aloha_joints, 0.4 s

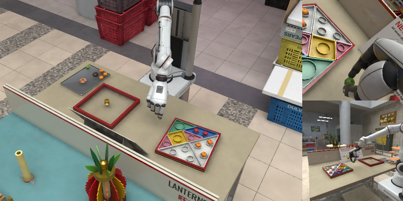R joints -33 -4 118 -22 36 9, 514 286 95, 0 -2 -100, 92 39 -1, 8, tips 22 46 176, 22 87 178, 9 64 89, -15 61 80, -31 59 72. Torso joints 342. Base. Camera 1650 963 1348, -63 -41 -66, -56 83 2
[-0.573, -0.074, 2.061, -0.387, 0.624, 0.160, 0.06, 0.022, 0.046, 0.176, 0.022, 0.087, 0.178, 0.009, 0.064, 0.089, -0.015, 0.061, 0.080, -0.031, 0.059, 0.072, 0.342, 0.000, 0.000, 0.000]

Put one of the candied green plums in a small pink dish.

[-0.730, 0.114, 1.856, -0.303, 0.620, 0.060, 0.00, 0.023, 0.055, 0.174, 0.023, 0.079, 0.176, 0.009, 0.063, 0.090, -0.015, 0.061, 0.079, -0.030, 0.059, 0.073, 0.342, 0.000, 0.000, 0.000]
